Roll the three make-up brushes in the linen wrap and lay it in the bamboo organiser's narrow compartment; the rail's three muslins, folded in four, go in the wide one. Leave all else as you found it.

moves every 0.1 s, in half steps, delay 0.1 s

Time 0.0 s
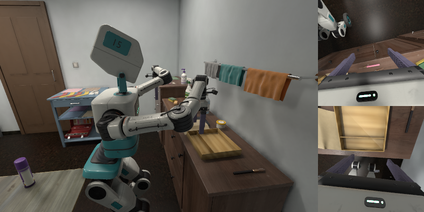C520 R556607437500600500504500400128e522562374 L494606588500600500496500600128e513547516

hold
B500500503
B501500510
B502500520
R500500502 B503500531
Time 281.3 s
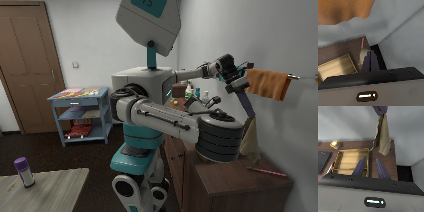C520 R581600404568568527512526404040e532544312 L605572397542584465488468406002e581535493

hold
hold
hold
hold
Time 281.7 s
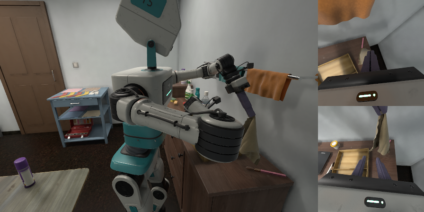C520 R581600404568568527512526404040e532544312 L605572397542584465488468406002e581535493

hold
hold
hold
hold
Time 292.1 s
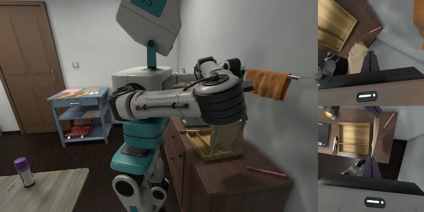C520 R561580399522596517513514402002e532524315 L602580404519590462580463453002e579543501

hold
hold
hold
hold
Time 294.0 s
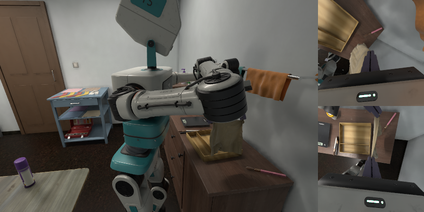C520 R560581405522596517513514402002e535524320 L601581410519590461580463453002e578544506

R493510547 L495508548
R493514547 L493512547
R493520545502500500500 L495520544
R494528540504500500500 L496528538
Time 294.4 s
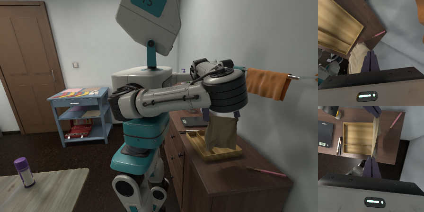C520 R559584415522596517512514402002e540523329 L600584420519590461580463453002e573546516

R495538526506500501500 L497536528
R497542512508502501500 L498540516
R499540494508502501500 L501540494502500500500
R501538476508504501500 L503538476
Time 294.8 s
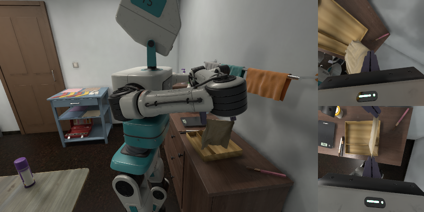C520 R558592418521595521511519402002e541529328 L599592423518591462580464453002e570550519

R502536466508504501500 L504534466504500498500
R502532464508504503500 L504532464
R502530464506502503500 L504530464
R504528462504502502500 L504528462500502498500
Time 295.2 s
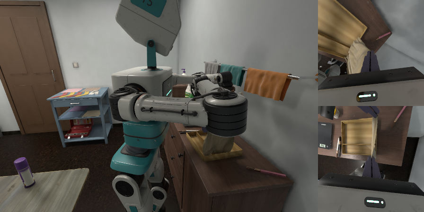C520 R559599410521594526509524403002e536536318 L600599415518591464580465452002e574553512

R504526460504502504500 L506526462502504498500
R504524460504502504500 L506524460502504498500
R502524460506502503500 L504524460
R502524460504502502500 L504524460502502498500
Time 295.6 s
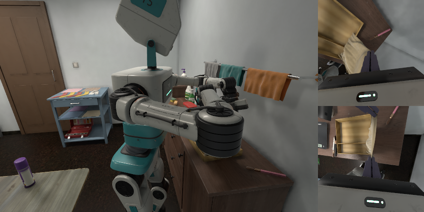C520 R560605401519594529506528404002e529541309 L601605406518592464579465449002e577555504

R502524460504502504500 L506524460502504498500
R504526460504502504500 L506526460
R504528460504502502500 L506528462500504496500
R504528462506502503500 L504528462502504496500
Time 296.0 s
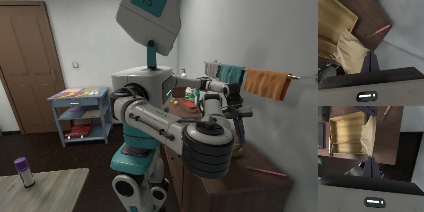C520 R561611392517593531504531405002e521545301 L602611397518592465577465446002e579558495

R504528462506502505500 L504530464504504498500
R504530464504502504500 L506530464502504498500
R504530464504502502500 L506530464502504496500
R504530464504502502500 L504532466502504496500
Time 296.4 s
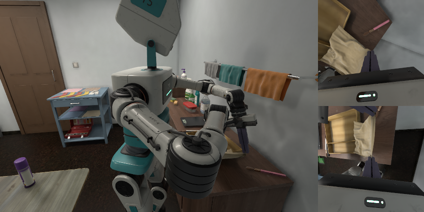C520 R562618384514593535502535406002e513549296 L603618389518593467574465443002e580561486

R504532464504502504500e472508483 L504532464502506498500
R504532466504502504500e474508485 L504532464502506498500
R502532466504502504500e475508487 L504532466502504498500
R502532466504502504500 L504532468504504496500
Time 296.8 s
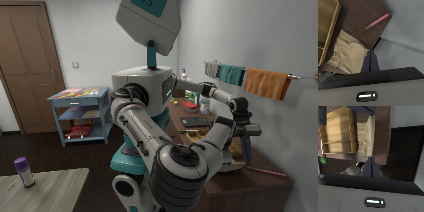C520 R563625376512592537500538407002e508552293 L604625381517593468572466439002e580564477

R504534466504502504500 L506532468504506496500
R504534466504502504500 L506534468504506498500
R502534468506502505500 L504536468502504498500
R503536470506502503500 L503536470502504496500
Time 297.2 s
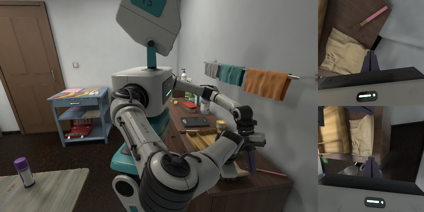C520 R563633369509591540497541409002e503555292 L605633374517594471569467435002e579566468

R501538472504504502500 L503536472504506496500
R501536474502504502500 L503536474504504498500
R500528480502502502500 L502530480502502498500
R501518488 L501520488
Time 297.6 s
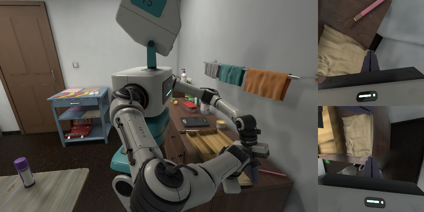C520 R563640363508590543494543410002e501558291 L605640368517595473566468432002e576569460

R501508494
R500502498 L500502500500500500500
hold
hold
R500506496502500500500 L502506496
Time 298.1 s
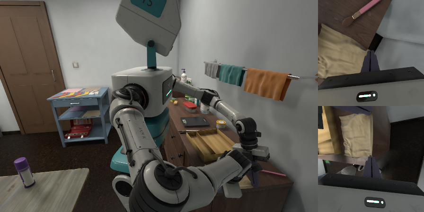C520 R564641363508590543494543410002e501558291 L605642368517595473566468432002e576569459

R501514492 L503512492
R499516490 L501516490
R499514492500502500510 L501516492500500500510
R501508494500502500508 L502510496500500500508
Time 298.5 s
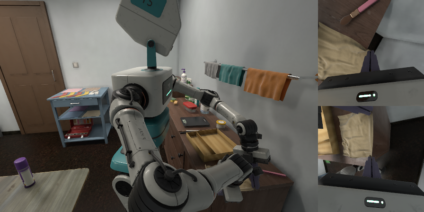C520 R564644361508590543494544410002e500559291 L605644366517595473566468432002e575570456

R500504496500500500518 L500504496500500498518
hold
R500498498500500500520 L498498496500500500512
R501488492 L503488492
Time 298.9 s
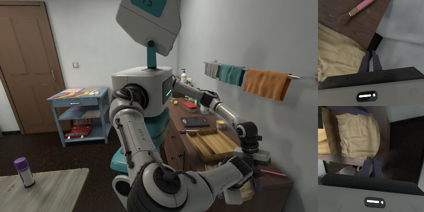C520 R564645360508590543494544410009e500559291 L605645366518595473566468432015e574571456

R499476488 L505476491
R499464494498500500500 L502462500500502500500
R501458508496498498495 L499458512502504500496
R503470527491496495500 L497470524506508503500
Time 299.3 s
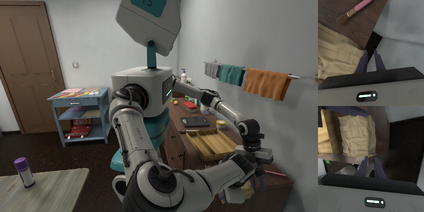C520 R564639359509590543494543410024e498556290 L606639365517595473565468431024e576567456

R504486539483496492492 L494486534508516503492
R505496549483496492500e546488517 L493496545510518503500
R504496555485494492497e554492524 L490498553510518503496
R504498555485494492500 L490498555510516503500e511488542
